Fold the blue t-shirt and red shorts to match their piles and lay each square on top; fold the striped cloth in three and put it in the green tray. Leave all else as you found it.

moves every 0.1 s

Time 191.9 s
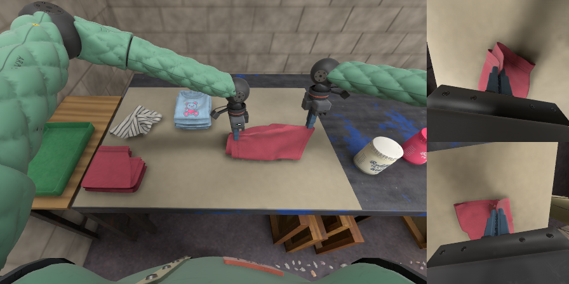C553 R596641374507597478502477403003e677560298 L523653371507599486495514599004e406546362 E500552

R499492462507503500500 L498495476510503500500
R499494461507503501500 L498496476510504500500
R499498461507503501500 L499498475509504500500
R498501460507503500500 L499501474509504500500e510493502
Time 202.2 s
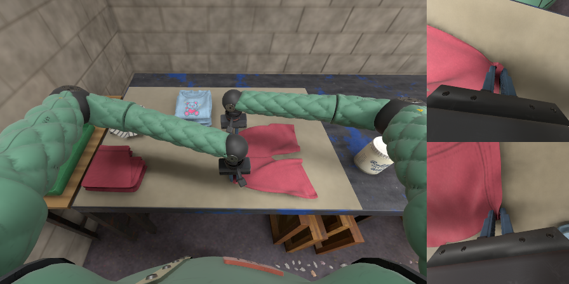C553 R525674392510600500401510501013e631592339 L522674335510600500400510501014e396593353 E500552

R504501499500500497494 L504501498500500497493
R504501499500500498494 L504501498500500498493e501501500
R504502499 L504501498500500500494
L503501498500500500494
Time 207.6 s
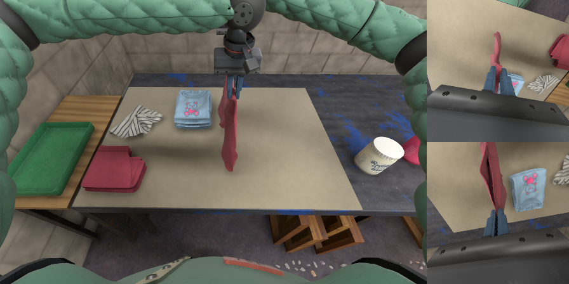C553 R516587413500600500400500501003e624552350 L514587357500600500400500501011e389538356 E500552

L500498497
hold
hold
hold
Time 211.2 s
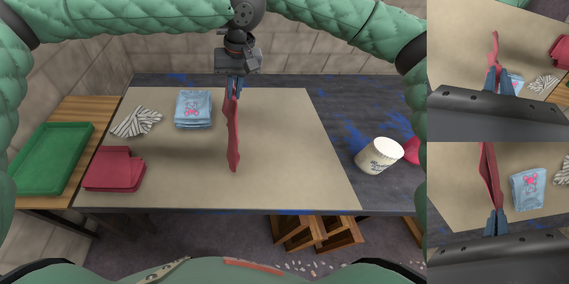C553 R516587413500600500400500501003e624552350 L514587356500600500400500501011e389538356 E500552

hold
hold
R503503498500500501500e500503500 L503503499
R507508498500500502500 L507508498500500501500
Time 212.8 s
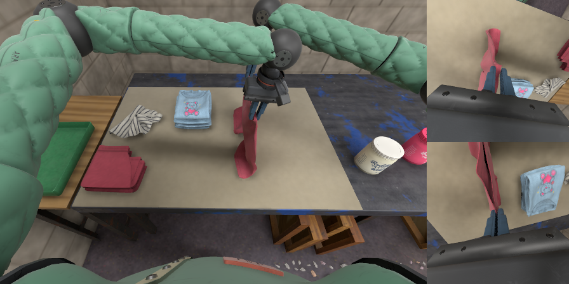C553 R536609413488599500401488501003e643565337 L533609356488599500401488501011e415545364 E500552

R520517499500500503500 L521518499501500502500
R522523498500500503500 L521522498500500503500
R522521499501500503500 L522521499500500503500
R522521499501500503500 L523521499500500503500
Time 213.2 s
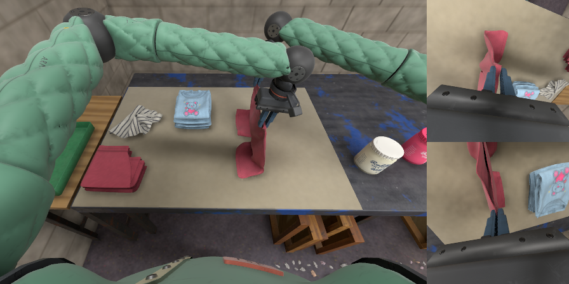C553 R545618413484599500401484501003e649570330 L542618356484599500401484501011e427550366 E500552

R522522499500500503500 L523523499501500503500
R523523498500500503500 L523523499501500503500
R523522499500500504500 L523523499500500503500
R524523499500500504500e511510486 L523523498500500503500
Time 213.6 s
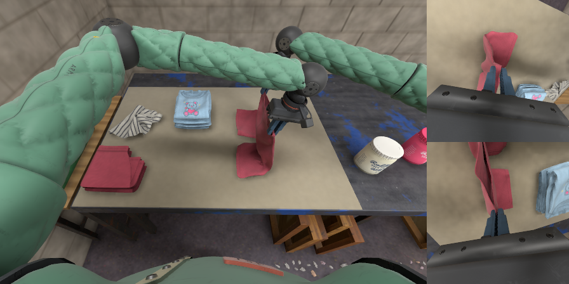C553 R554628413479598500402479501003e655575323 L552628357479598500402479501011e440556366 E500552

R523522499500500503500 L523522498500500502500
R523522498501500503500 L522522498501500502500
R522522498500500503500 L522522499501500503500
R522521499500501503500 L522522499501500503500e535514495
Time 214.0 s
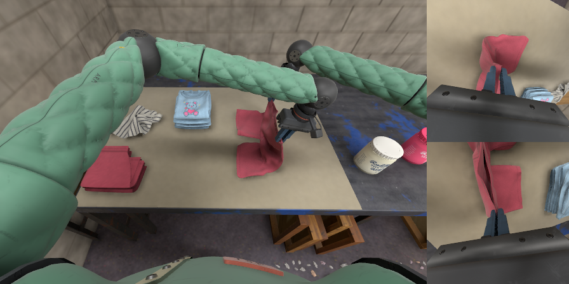C553 R564638413475597500403475501003e660578317 L562638356475597500403475501011e452561365 E500552

R522521499500500503500 L523522499500500503500e534513494
R522521499501500503500 L522521499500500502500
R522521499500500503500 L522520498500500502500
R521520499500500502500 L521520498501500502500
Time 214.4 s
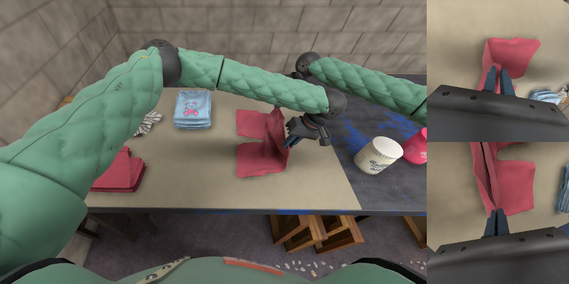C553 R573648413471596500404471501003e664581311 L571648357471596500404471501011e464566363 E500552

R521519499 L521519498
R521518499501500501500 L520518499500500501500
R519517498500500502500 L519517499500500501500
R519517498500500502500 L519517499500500501500
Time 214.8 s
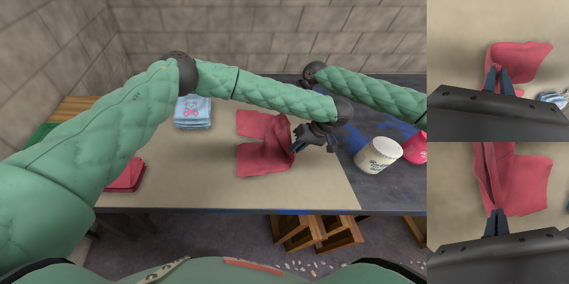C553 R582656413469595500405469501003e666584307 L580656356468595500405468501011e475572360 E500552

R518515499 L518516499501500501500e529511489
R517514499501500501500 L516515499501500501500
R516513499e500505498 L516513499500500501500
R515513499500500501500e499505500 L514513499500500501500
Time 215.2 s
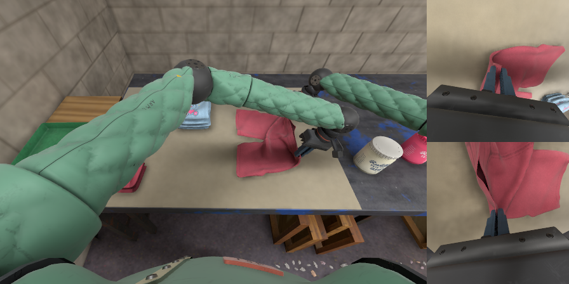C553 R590663413467594501406467501003e668585304 L587663357466594500406466500011e484576356 E500552

R512512499e498506500 L514512498
R512511499e497507501 L512511499
R511510499e497506501 L512510498
R510509499 L510509499
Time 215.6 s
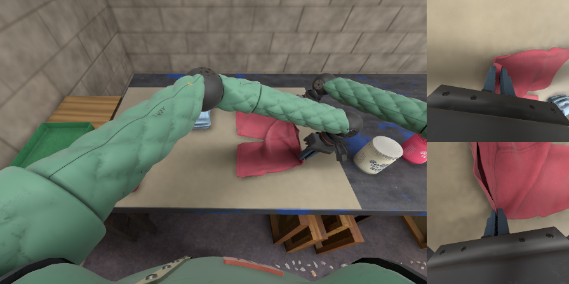C553 R595669413466594500406466501003e668586302 L593669356465594500406465500011e491579353 E500552

R506504499 L506505499
R502500499
hold
hold
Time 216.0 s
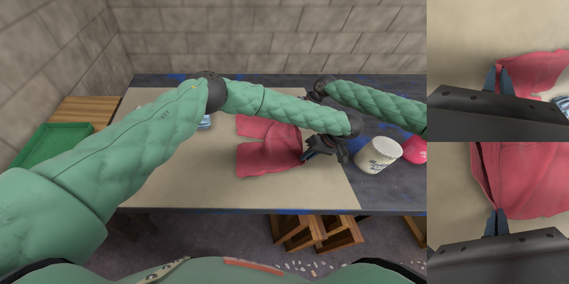C553 R597670413466594500406466501003e668587302 L595670357466594500406466500011e492580352 E500552

hold
hold
L498498499
hold
hold
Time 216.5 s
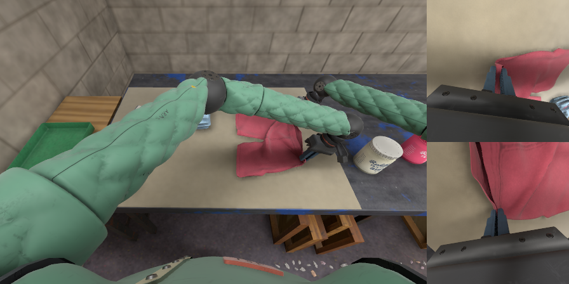C553 R597670413466594500406466501003e668587302 L594670357466594500406466500011e492580352 E500552

hold
hold
R501498499500500501500 L501499499500500499500
R504498499500500502500 L503499499
R506499500500500503500 L504499499500500498500
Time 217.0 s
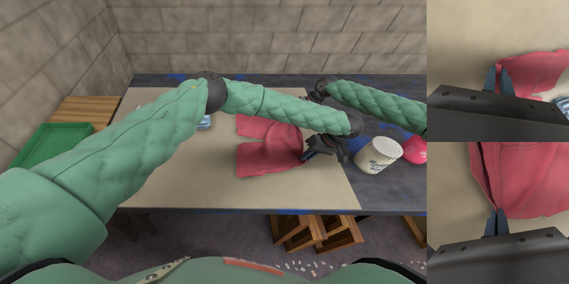C553 R598670413465594500406465501003e669587301 L595670357467594500406467501011e492580351 E500552

R507499500500500504500 L505499499500500497500
R508499500500500504500 L506499499500500497500
R509498500501501504500 L507499499500500497500
R510498500501501504500 L508499499501500497500
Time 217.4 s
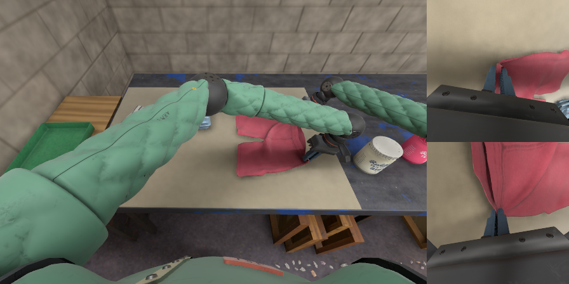C553 R602670413460591501409460501003e670587299 L598671357471596500404471501011e493581351 E500552

R510498500500500504500 L507499499501500496500
R509499500500500504500 L507499498500500497500
R508499500500500504500 L505499499500500497500
R506499500 L505499499
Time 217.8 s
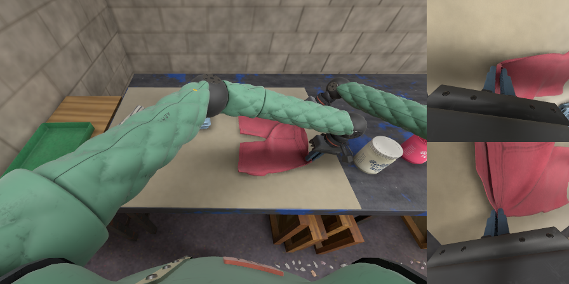C553 R606671414454589500411454501003e671588297 L601671357475597500403475500011e493582351 E500552

R505498500500500502500 L503499499500500498500
hold
L500498499500500499500
hold
